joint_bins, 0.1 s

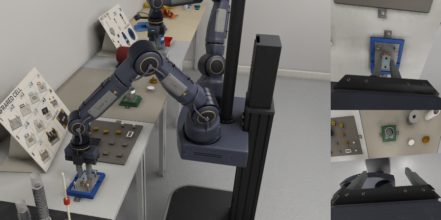R joints -26 -1 -1 105 -18 85 28, 329 -174 314, 0 0 -100, 0 -100 0, 110. L joints 21 35 -13 89 -13 47 67, 452 451 45, 0 0 -100, -100 0 0, 22. Torso joints 481. Base. Camera -25 1389 900, 17 -85 -50, -98 -20 1

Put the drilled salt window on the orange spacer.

128 128 128 128 128 128 128 255 130 129 130 128 127 127 129 45 128 128 128 128
